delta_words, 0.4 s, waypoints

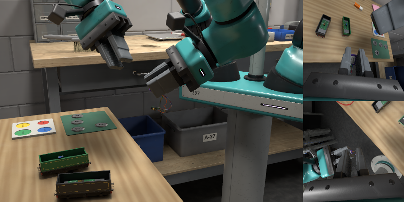R -63 113 625, 44 75 -50, -75 61 26, 14. L 7 161 615, -84 54 -2, -20 -28 94, 14. Camera 329, 0 30 95, 100 0 0

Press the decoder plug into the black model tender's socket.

R right 12 down 16 near 6 tipaway 0 L left 1 up 18 near 18 tipaway 24 ccw 21 tipleft 7 close 4
